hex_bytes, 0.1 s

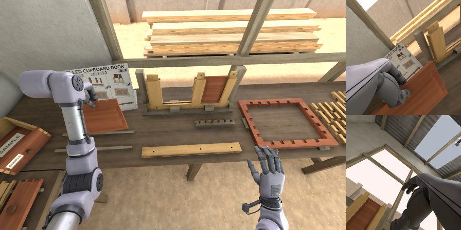R 316 522 182, -5 17 98, -1 -99 17, 79, tips 15 0 124, 25 93 125, 5 94 125, -15 94 122, -37 92 108. L -345 449 392, 0 100 -1, 4 -1 -100, 3, tips 16 -32 123, 21 -51 125, 5 -49 124, -11 -47 120, -28 -46 109. Base. Head -3 54. Camera 752, 0 81 59, 100 0 0

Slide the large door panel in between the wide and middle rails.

8008008008008008002D8800800800800800800800800800800800800800800800800800800800800800FFF80080080080080080080080080080080080080080080081F79C7A5800800
